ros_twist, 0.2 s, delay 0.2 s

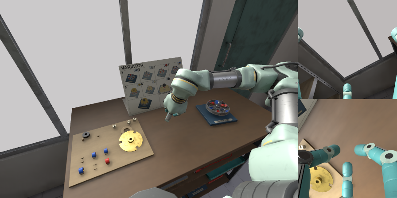R 440 -353 131, 37 -13 -92, -93 -6 -37, 29, tips 0 -22 147, 19 11 146, -19 12 146. L 398 391 413, 98 -20 -7, -21 -98 -5, 142, tips 0 82 147, 71 -41 147, -71 -41 147. Base. Head -30 36. Camera 100 -43 545, 70 -40 -59, -50 -87 0

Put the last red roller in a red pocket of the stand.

right_twist: {linear: {x: -0.008, y: 0.270, z: -0.025}, angular: {x: 0.17, y: -0.06, z: -0.12}}
right_gripper: {position: 0.028}
right_thumb: {thumb_x: 0.000, thumb_y: 0.000, thumb_z: 0.000}
right_index: {index_x: 0.000, index_y: 0.000, index_z: 0.000}
right_middle: {middle_x: 0.000, middle_y: 0.000, middle_z: 0.000}
left_twist: {linear: {x: 0.000, y: 0.000, z: 0.000}, angular: {x: 0.00, y: 0.00, z: 0.00}}
left_gripper: {position: 0.142}
left_thumb: {thumb_x: 0.000, thumb_y: 0.000, thumb_z: 0.000}
left_index: {index_x: 0.000, index_y: 0.000, index_z: 0.000}
left_middle: {middle_x: 0.000, middle_y: 0.000, middle_z: 0.000}
cmd_vel: {linear: {x: 0.000, y: 0.000}, angular: {z: 0.00}}
head: {pan: 0.00, tilt: 0.00}
